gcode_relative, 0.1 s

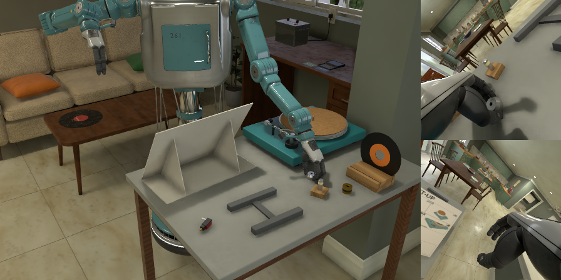R 437 -294 430, 17 4 -98, 95 25 18, 44, tips 15 17 124, 21 77 125, 4 77 125. L 513 458 14, 0 0 -100, -87 -49 0, 30, tips 15 -23 124, 21 -68 125, 4 -68 125. Base. Camera 1860 20 904, -88 4 -47, 5 100 -1

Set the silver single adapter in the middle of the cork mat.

T2 G91 G1 X-0.4 Y-0.1 Z3.8 A0.0 B0.0 C0.0 S14.3
